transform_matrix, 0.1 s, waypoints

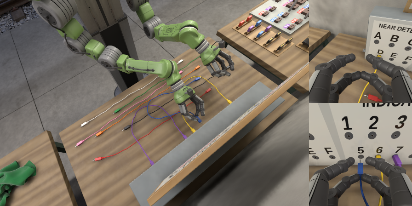R 687 40 78, 87 0 -50, 0 -100 1, 20, tips 18 -18 146, 18 18 146, -18 9 143, -18 -9 143. L 624 269 145, 83 25 -50, 29 -96 0, 20, tips 18 18 147, 18 -18 147, -18 -4 142, -18 7 142. Base. Camera 796 -205 710, -40 19 -90, 59 80 -10
right matrix: 0.498 0.000 0.867 0.687 0.004 -1.000 -0.002 0.040 0.867 0.005 -0.498 0.078; gripper: 0.020; thumb: 0.018 -0.018 0.146; index: 0.018 0.018 0.146; middle: -0.018 0.009 0.143; ring: -0.018 -0.009 0.143
left matrix: 0.475 0.291 0.830 0.624 0.144 -0.957 0.254 0.269 0.868 -0.001 -0.496 0.145; gripper: 0.020; thumb: 0.018 0.018 0.147; index: 0.018 -0.018 0.147; middle: -0.018 -0.004 0.142; ring: -0.018 0.007 0.142
base: 0.000 0.000 0.000

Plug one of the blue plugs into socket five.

right matrix: 0.498 0.000 0.867 0.688 0.004 -1.000 -0.002 0.039 0.867 0.005 -0.498 0.071; index: 0.018 0.018 0.147; middle: -0.018 -0.009 0.134; ring: -0.018 0.008 0.134
left matrix: 0.470 0.306 0.828 0.625 0.152 -0.952 0.266 0.268 0.869 0.001 -0.494 0.145; index: 0.018 -0.017 0.147; middle: -0.018 0.009 0.134; ring: -0.018 -0.007 0.135
